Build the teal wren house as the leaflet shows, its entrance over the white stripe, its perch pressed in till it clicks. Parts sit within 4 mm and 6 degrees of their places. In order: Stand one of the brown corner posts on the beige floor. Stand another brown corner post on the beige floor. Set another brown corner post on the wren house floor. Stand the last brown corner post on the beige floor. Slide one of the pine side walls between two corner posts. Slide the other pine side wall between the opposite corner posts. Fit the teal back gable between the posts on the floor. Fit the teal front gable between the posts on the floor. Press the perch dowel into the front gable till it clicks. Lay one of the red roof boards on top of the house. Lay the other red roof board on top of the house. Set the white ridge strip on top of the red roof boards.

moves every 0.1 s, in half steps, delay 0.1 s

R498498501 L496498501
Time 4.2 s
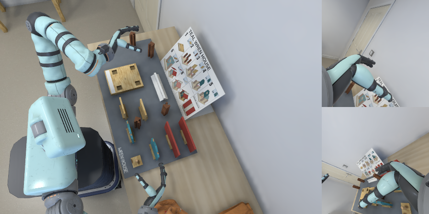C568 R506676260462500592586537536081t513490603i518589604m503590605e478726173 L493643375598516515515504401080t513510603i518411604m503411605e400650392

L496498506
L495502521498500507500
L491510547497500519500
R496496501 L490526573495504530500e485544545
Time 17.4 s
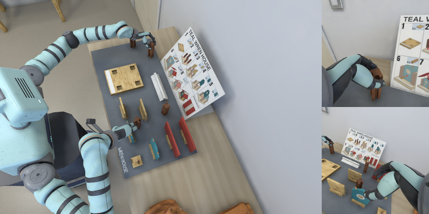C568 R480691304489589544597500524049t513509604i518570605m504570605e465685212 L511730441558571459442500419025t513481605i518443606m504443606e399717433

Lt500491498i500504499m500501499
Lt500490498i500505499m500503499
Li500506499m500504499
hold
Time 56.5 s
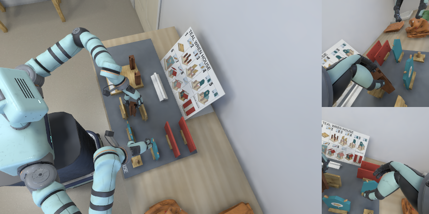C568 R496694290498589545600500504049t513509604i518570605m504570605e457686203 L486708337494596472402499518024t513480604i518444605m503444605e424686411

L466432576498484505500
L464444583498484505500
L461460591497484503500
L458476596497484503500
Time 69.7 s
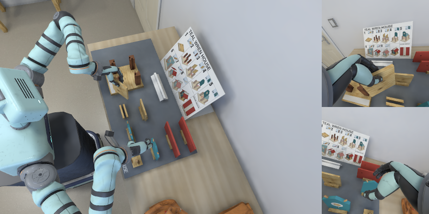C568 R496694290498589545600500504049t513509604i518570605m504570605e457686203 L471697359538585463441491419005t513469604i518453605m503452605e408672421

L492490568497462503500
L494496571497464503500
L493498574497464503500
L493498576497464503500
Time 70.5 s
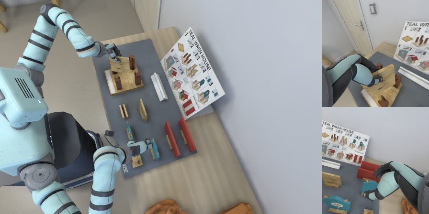C568 R496694290498589545600500504049t513509604i518570605m504570605e457686203 L469695391549586484494485401005t513470604i518453605m503452605e395669426

L494498571499464503500e487492501
L495500569499466503500e484484498
L494508556499472503500
L495516541499478503500
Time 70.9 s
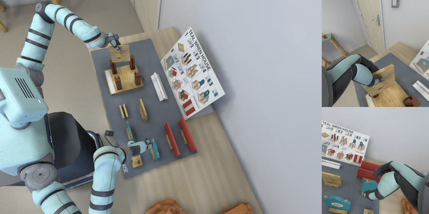C568 R496694290498589545600500504049t513509604i518570605m504570605e457686203 L468695408549587495521483404005t513470604i518453605m503452605e391667427

L496524523500488500500
L498526507500496500500
L497514499
L497502499
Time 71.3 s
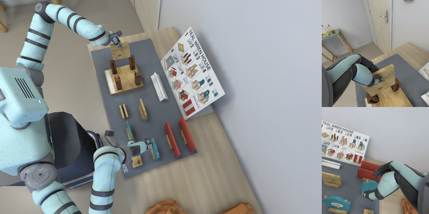C568 R496694290498589545600500504049t513509604i518570605m504570605e457686203 L468700414549587500532482407005t513470604i518453605m503452605e390668428

hold
hold
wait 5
L497498499498498501500t502489497
L497498499499496503500
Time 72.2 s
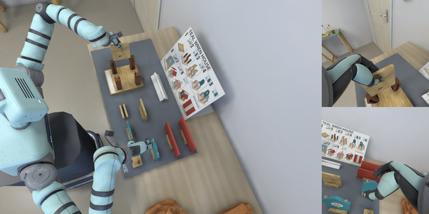C568 R496694290498589545600500504049t513509604i518570605m504570605e457686203 L468701414549587500531482407005t513470604i518453605m503452605e390669428

L497498499499498503500
hold
L497500499500498500500
L496502501500496500500
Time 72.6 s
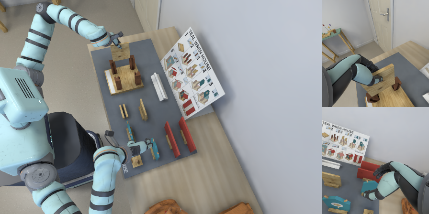C568 R496694290498589545600500504049t513509604i518570605m504570605e457686203 L468701414547588499533482407004t513469604i518452605m503452605e391668428

L499504503
L501502504
L501500502
L499500503499502498500
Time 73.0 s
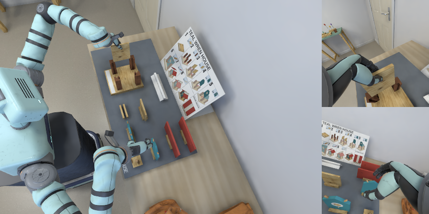C568 R496694290498589545600500504049t513509604i518570605m504570605e457686203 L468703414547588500535482408004t513469604i518452605m503452605e391669428

L496502501499504498500
L496502500502504499500
L498500490511502500500
L499500481520500501500
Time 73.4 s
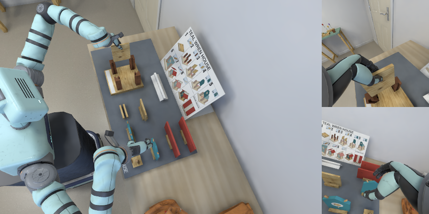C568 R496694290498589545600500504049t513509604i518570605m504570605e457686203 L468704414548588499533482407004t513469604i518452605m503452605e391670428

L499500477522500502500e525474475
L499500477520500503500e522466470
L497498486513500501500e516482481
L497498497e509498494
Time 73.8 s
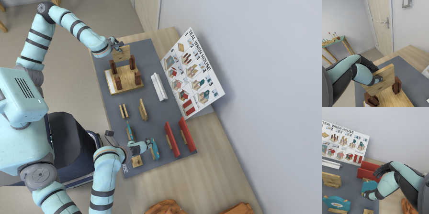C568 R496694290498589545600500504049t513509604i518570605m504570605e457686203 L468704410546588513533497406004t513469604i518452605m503452605e395664424

hold
hold
hold
hold
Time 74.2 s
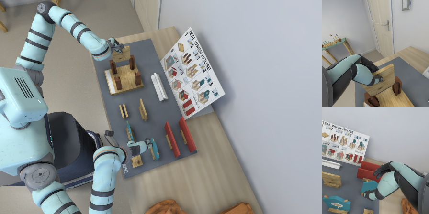C568 R496694290498589545600500504049t513509604i518570605m504570605e457686203 L468705410546587515533499405004t513469604i518452605m503452605e395664423

L497510499
L496526500499502498500e503506501
L496538501
L496546500
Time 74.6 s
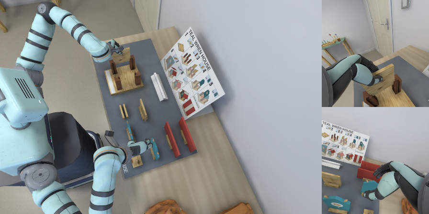C568 R496694290498589545600500504049t513509604i518570605m504570605e457686203 L468709410547587514532498405004t513469604i518452605m503452605e395664423

L497554499
L497560499
L498554501
L498544501
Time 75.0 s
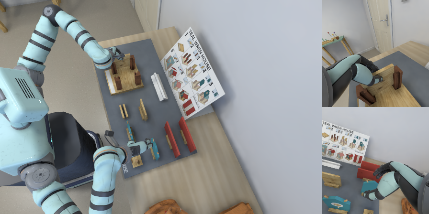C568 R496694290498589545600500504049t513509604i518570605m504570605e457686203 L468722410547587514532498405004t513469605i518452605m503452605e398669425

L496530500
L496518500
L497508499
hold
